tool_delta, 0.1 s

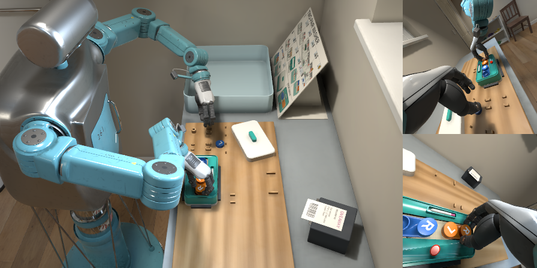R -53 986 820, 0 100 0, 84 0 -55, 25, tips 13 25 125, 25 65 126, 5 66 126. L -35 938 1082, -1 97 -24, -38 22 90, 33, tips 15 -23 125, 24 -71 125, 6 -71 125. Base. Camera 1067, -3 68 73, 100 5 0

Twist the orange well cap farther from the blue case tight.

R501500501500500500502t497500499i500502499m500503499 L500500500500500500501t500500500i500500500m500500500 B500500500
